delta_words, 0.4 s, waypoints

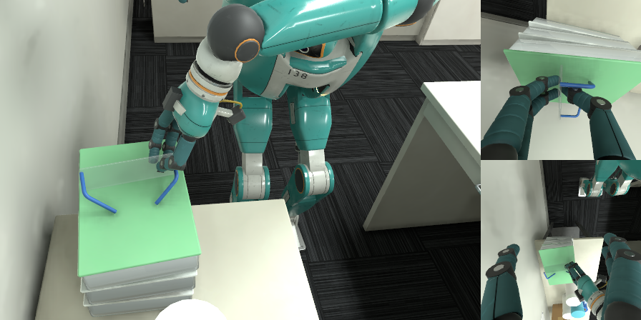R -145 283 647, 0 100 0, 99 0 15, 126, tips 0 -75 146, 12 74 147, -12 74 147. L -86 462 446, -43 90 -9, 28 4 -96, 0, tips 0 7 145, 12 -9 146, -12 -8 146. Camera 649, 5 71 70, 100 -8 0

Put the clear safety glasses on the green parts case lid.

R right 0 L left 1 up 11 open 6t500505500i500495500m500495500
